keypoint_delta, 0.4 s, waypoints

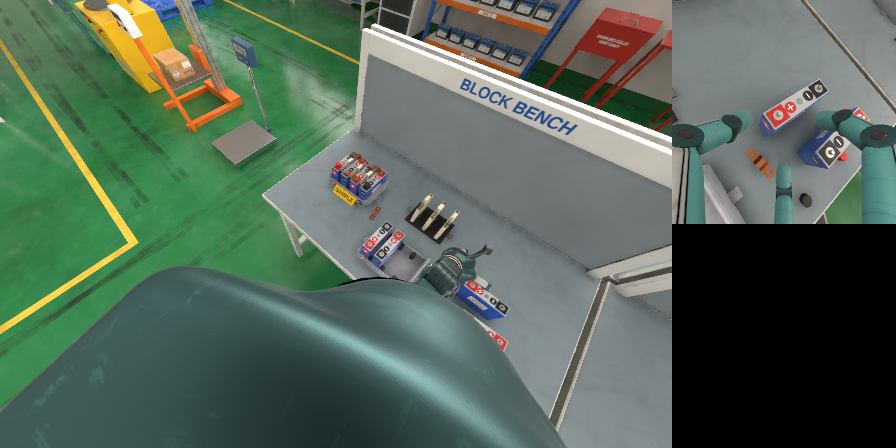R 410 684 193, 67 74 -8, -23 11 -97, 73, tips 0 -45 152, 39 22 152, -39 22 153. Base. Camera 869, 0 87 49, 100 0 0

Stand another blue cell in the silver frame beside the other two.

R593478481516501418437502447t500499500i500500500m500500500 B500500500
